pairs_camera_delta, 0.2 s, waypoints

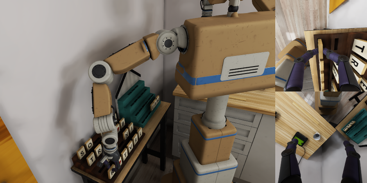R 431 -339 1187, 6 86 51, -98 14 -12, 126, tips 0 -74 146, 0 74 147. L -130 374 891, -6 82 56, -88 -31 35, 7, tips 0 11 146, 0 -13 146. Base. Camera 1646, -6 -86 -51

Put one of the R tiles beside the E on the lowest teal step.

R: position x=+0 y=+0 z=+0 rotation rx=+0.0 ry=+0.0 rz=+0.1 | L: position x=-3 y=-23 z=-14 rotation rx=+0.1 ry=+0.0 rz=+0.0 grip=-7 thumb thumb_x=+0 thumb_y=-10 thumb_z=-4 index index_x=+0 index_y=+15 index_z=-7 | base forward=+0 left=+0 turn_left=+0.0
